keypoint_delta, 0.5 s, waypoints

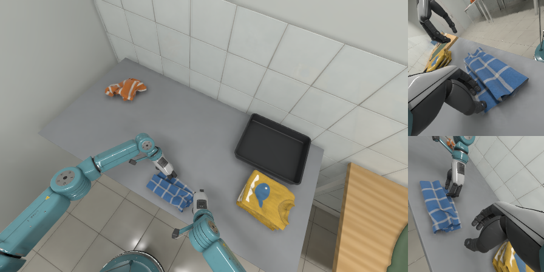R 34 789 109, 0 100 0, 3 0 100, 34, tips 15 22 124, 21 71 125, 4 72 125. L -117 895 268, -1 100 1, -82 -1 57, 25, tips 16 -26 124, 21 -66 125, 4 -66 125. Base. Camera 1692, 6 88 47, 100 -7 0

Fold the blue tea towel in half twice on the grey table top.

R500500501500500503500500494t500499500i500500500m500501500 L502504499509500494487500509t499495500i500510500m500508501 B500500500
